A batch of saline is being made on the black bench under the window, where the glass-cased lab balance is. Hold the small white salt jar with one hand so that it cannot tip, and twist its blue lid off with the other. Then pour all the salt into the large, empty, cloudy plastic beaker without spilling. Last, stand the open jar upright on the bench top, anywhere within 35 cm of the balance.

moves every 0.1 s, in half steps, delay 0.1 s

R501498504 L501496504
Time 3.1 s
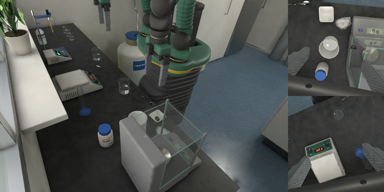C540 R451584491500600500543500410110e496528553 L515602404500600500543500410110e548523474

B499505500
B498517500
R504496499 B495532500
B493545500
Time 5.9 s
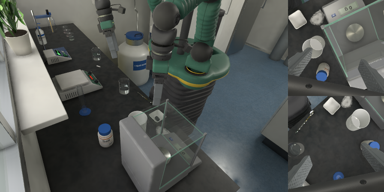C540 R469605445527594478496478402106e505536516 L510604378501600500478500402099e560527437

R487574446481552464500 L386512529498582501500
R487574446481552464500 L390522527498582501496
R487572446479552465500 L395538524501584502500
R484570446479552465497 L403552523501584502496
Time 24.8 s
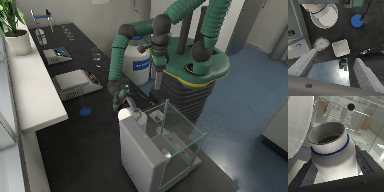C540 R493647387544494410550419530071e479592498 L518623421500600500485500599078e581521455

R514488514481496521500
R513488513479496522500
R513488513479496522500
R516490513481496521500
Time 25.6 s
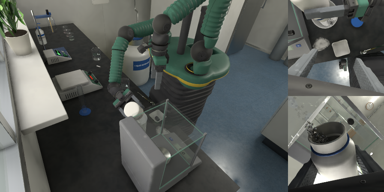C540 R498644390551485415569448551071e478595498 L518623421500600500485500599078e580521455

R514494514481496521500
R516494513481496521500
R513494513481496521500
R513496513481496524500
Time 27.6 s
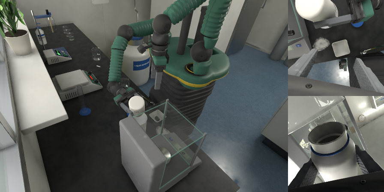C540 R499642396552483416575463555071e476592500 L518623421500600500485500599078e581521455

R457494504542514444500e490462519
R454498504544514443500
R454502504545514442500
R455504506544514440500
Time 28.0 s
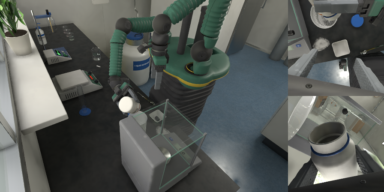C540 R489642396538492408555422529071e474584505 L518623421500600500485500599078e580521455

R458504506543516439500
R457506507541516440500
R458508506541514440500
R458510506540514438500
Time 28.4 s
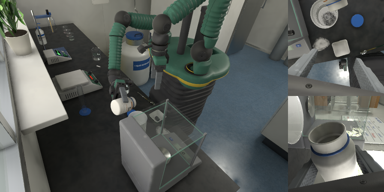C540 R480644397527507404516401497071e473577509 L518623421500600500485500599078e580521455

R461514506541514437500
R462520508541516437500
R468526508539516437500e507488496
R472530507537516435500
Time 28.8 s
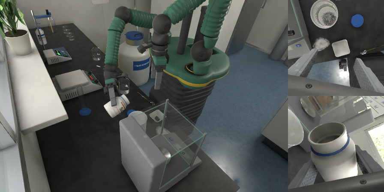C540 R472650398524526406464413467071e474573511 L518623421500600500485501599078e581521455

R479534507537514435500
R484536506537514435500
R488538507537516435500
R492540506536516434500
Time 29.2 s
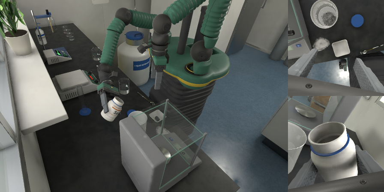C540 R468657399529537411431444454071e475576508 L518623421500600500485501599078e581521455

R499538506535516435500
R501540504531516438500
R501546504526514450500
R503558503518510462500
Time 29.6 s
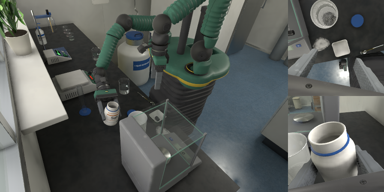C540 R468666399537542417411489455071e476584503 L518623421500600500485501599078e581521455

R503574503509506480500
R501584504
R501572504
R503548503
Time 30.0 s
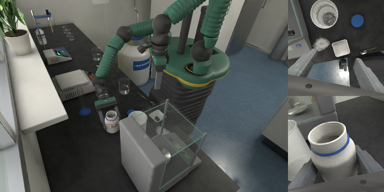C540 R468683399539542418410499457071e476600501 L518623421500600500485501599078e581521455

R501522502
R500504503500500500500
hold
R503496503
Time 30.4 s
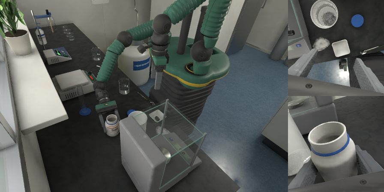C540 R468686399539542418410499457071e476603501 L518623421500600500485500599078e581521455

hold
hold
hold
R500496503
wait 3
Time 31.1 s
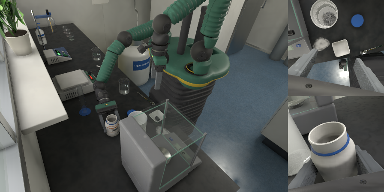C540 R468686399539542418410499457071e476603501 L518623421500600500485500599078e581521455

R501496502500500500523
hold
hold
hold
R496488517
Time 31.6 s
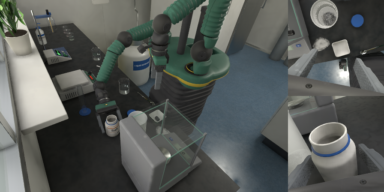C540 R468686399539542418410499457094e476603500 L518623421500600500485500599078e581521455

R485472538e487466513 Le496502501
R475454557
R468440568
R469430570
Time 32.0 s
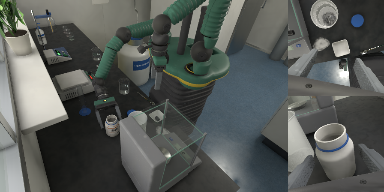C540 R464680407538542418410499457094e472592506 L518623421500600500485500599078e581521455

R471422565
R478422555
R482428544
R489450530
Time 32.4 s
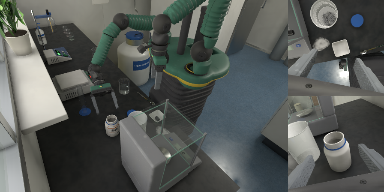C540 R458664420538542418409499458094e471577513 L518623421500600500485500599078e581521455

R496474514
hold
hold
hold
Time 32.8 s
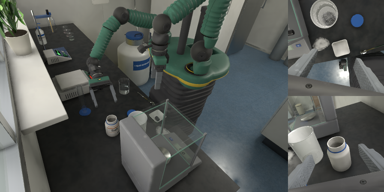C540 R457661422539542418410499457094e471575514 L518623421500600500485501599078e581521455

hold
R503496503
hold
hold
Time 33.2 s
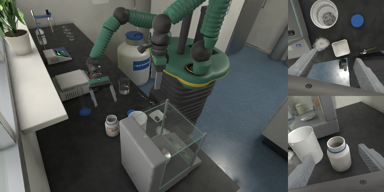C540 R457661422539542418410499457094e471575515 L518623421500600500485501599078e581521455

hold
hold
hold
hold
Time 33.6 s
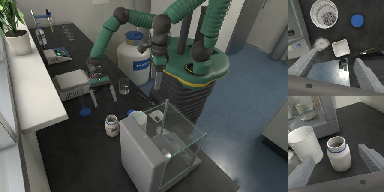C540 R457661422539542418410499457094e471575515 L518623421500600500485501599078e581521455

done
